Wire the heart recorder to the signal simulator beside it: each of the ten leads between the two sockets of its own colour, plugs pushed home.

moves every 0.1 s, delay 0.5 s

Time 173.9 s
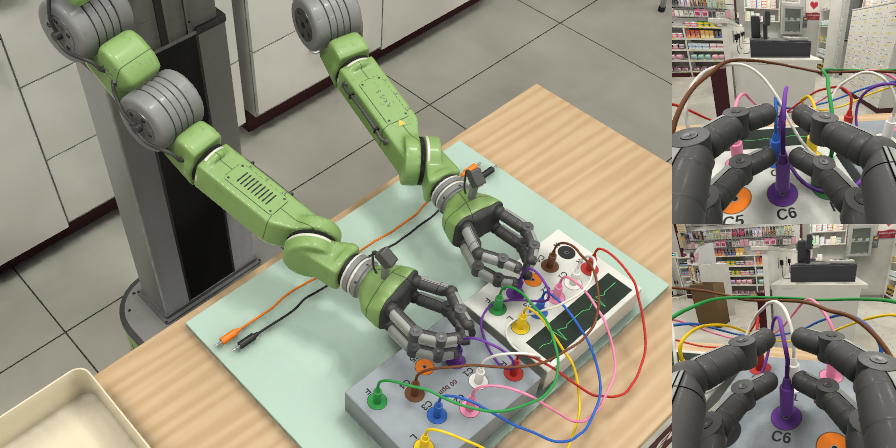C549 R539744409579503438438501421007t519489646i518512646m482512646r482489647e433713492 L565743437551503414414500449007t518511646i518488646m482488646r482510647e495716554

Rt500501500i500497499m500495499r500506498 L499500501t500501500i500501500m500502499r500498499
R499500501t500508495i500487493m500484493r500517493 L499501501t500495497i500509496m500511496r500489496
R499501501t500510494i500484491m500481492r500520491 L499502501t500493496i500512494m500514495r500486494
R499504501t500504498i500494497m500491497r500509497 L499504501t500486492i500521488m500523488r500477488
R499508501t500510495i500484492m500481491r500519490 L499508501t500478487i500530480m500533480r500467479
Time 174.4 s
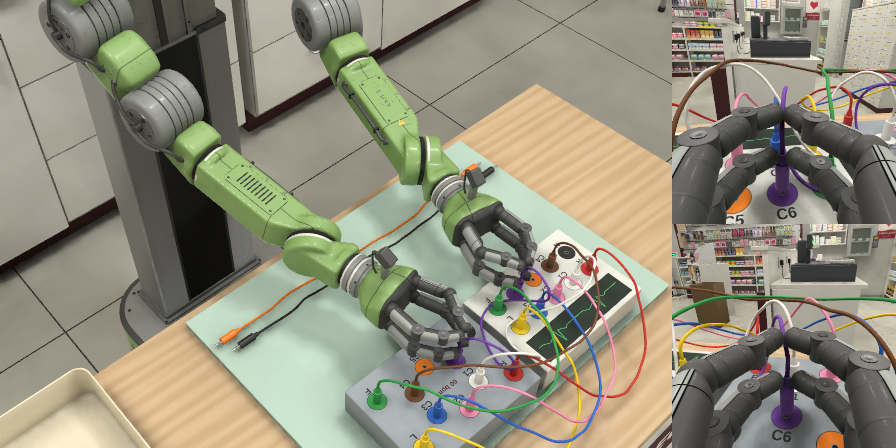C549 R539744409579503438438501421000t519493646i518508647m482513647r482491647e433713492 L565743437551503414414500449000t518506647i518492647m482489646r482510647e495716554

R499513502t500519489i500473483m500469482r500531481 L498513502i500531479m500533479r500467478
R498519502t500522487i500469479m500465478r500535477 L498519502i500530480
R497523502 L498524503
R497527502 L499528503r500467479
R498526501m500466479 L499527502
